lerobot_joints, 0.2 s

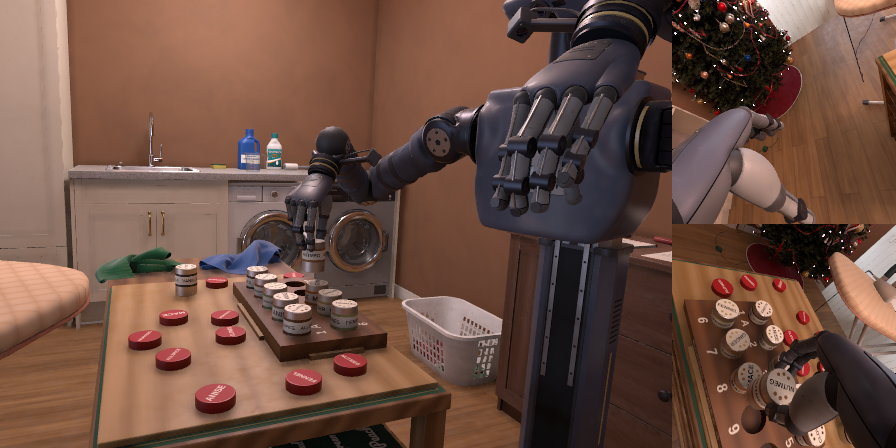R joints -20 62 27 139 69 -75 10, 375 -313 148, 1 1 -100, 91 42 1, 36, tips 15 21 124, 25 72 125, 7 71 125, -10 43 56, -22 42 51. L joints 87 53 -62 112 66 -93 53, 545 225 302, 0 0 -100, -100 0 0, 96, tips 15 12 123, 21 -106 124, 4 -106 125, -13 -107 122, -28 -104 102. Torso joints 631. Base. Camera 956 428 334, -64 -75 -16, -76 65 4
{"right_j1.pos": -20.0, "right_j2.pos": 62.1, "right_j3.pos": 27.3, "right_j4.pos": 139.1, "right_j5.pos": 69.5, "right_j6.pos": -75.3, "right_j7.pos": 9.9, "right_grip.pos": 37, "right_thumb_x.pos": 15.2, "right_thumb_y.pos": 20.9, "right_thumb_z.pos": 124.1, "right_index_x.pos": 24.7, "right_index_y.pos": 72.2, "right_index_z.pos": 125.0, "right_middle_x.pos": 6.5, "right_middle_y.pos": 71.4, "right_middle_z.pos": 125.0, "right_ring_x.pos": -10.4, "right_ring_y.pos": 43.2, "right_ring_z.pos": 55.6, "right_little_x.pos": -22.1, "right_little_y.pos": 42.1, "right_little_z.pos": 50.7, "left_j1.pos": 86.8, "left_j2.pos": 52.7, "left_j3.pos": -62.4, "left_j4.pos": 112.0, "left_j5.pos": 66.4, "left_j6.pos": -93.0, "left_j7.pos": 53.0, "left_grip.pos": 100, "left_thumb_x.pos": 15.1, "left_thumb_y.pos": 12.0, "left_thumb_z.pos": 123.1, "left_index_x.pos": 21.1, "left_index_y.pos": -105.7, "left_index_z.pos": 124.2, "left_middle_x.pos": 4.0, "left_middle_y.pos": -106.2, "left_middle_z.pos": 125.3, "left_ring_x.pos": -12.5, "left_ring_y.pos": -106.9, "left_ring_z.pos": 121.6, "left_little_x.pos": -28.1, "left_little_y.pos": -104.4, "left_little_z.pos": 102.2, "t1.pos": 631.2, "forward.pos": 0.0, "left.pos": 0.0, "turn_left.pos": 0.0}

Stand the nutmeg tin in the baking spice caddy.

{"right_j1.pos": -24.9, "right_j2.pos": 57.3, "right_j3.pos": 31.7, "right_j4.pos": 136.8, "right_j5.pos": 68.7, "right_j6.pos": -75.5, "right_j7.pos": 3.3, "right_grip.pos": 22, "right_thumb_x.pos": 20.1, "right_thumb_y.pos": 63.9, "right_thumb_z.pos": 106.1, "right_index_x.pos": 21.6, "right_index_y.pos": 49.7, "right_index_z.pos": 118.0, "right_middle_x.pos": 4.9, "right_middle_y.pos": 49.7, "right_middle_z.pos": 116.1, "right_ring_x.pos": -10.7, "right_ring_y.pos": 43.5, "right_ring_z.pos": 55.4, "right_little_x.pos": -21.7, "right_little_y.pos": 42.1, "right_little_z.pos": 50.7, "left_j1.pos": 86.8, "left_j2.pos": 52.6, "left_j3.pos": -62.4, "left_j4.pos": 111.9, "left_j5.pos": 66.4, "left_j6.pos": -93.0, "left_j7.pos": 52.9, "left_grip.pos": 100, "left_thumb_x.pos": 15.1, "left_thumb_y.pos": 12.0, "left_thumb_z.pos": 123.1, "left_index_x.pos": 21.1, "left_index_y.pos": -105.7, "left_index_z.pos": 124.2, "left_middle_x.pos": 4.0, "left_middle_y.pos": -106.2, "left_middle_z.pos": 125.3, "left_ring_x.pos": -12.5, "left_ring_y.pos": -106.9, "left_ring_z.pos": 121.6, "left_little_x.pos": -28.1, "left_little_y.pos": -104.4, "left_little_z.pos": 102.2, "t1.pos": 630.8, "forward.pos": -0.2, "left.pos": 0.0, "turn_left.pos": 0.0}
